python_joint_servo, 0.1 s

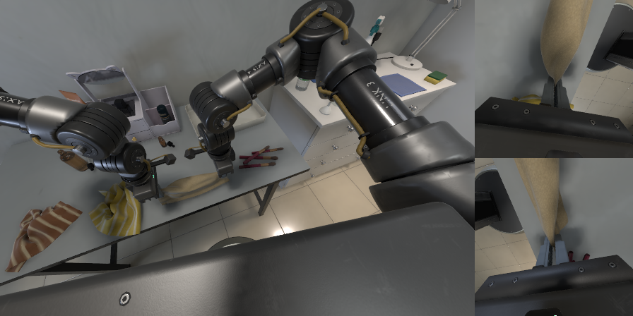R joints 103 0 -110 113 -67 5 101, 404 -14 64, 0 0 -100, 98 18 0, 8. L joints 105 28 -116 138 -67 -4 117, 366 201 65, 0 0 -100, -98 -17 0, 4. Torso joints 627. Base. Head -11 55. Camera 120 -14 562, 56 -11 -82, -19 -98 0
right.servo_j([1.801, -0.007, -1.916, 1.967, -1.168, 0.079, 1.765])
right.gripper.move(0.008)
left.servo_j([1.840, 0.483, -2.026, 2.411, -1.177, -0.076, 2.033])
left.gripper.move(0.004)
torso.move(0.627)
base.move(0.000, 0.000, 0.000)
head.move(-0.189, 0.967)

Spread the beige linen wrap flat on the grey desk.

right.servo_j([1.776, -0.017, -1.958, 1.921, -1.138, 0.061, 1.725])
left.servo_j([1.794, 0.489, -2.044, 2.359, -1.172, -0.113, 1.978])
left.gripper.move(0.003)
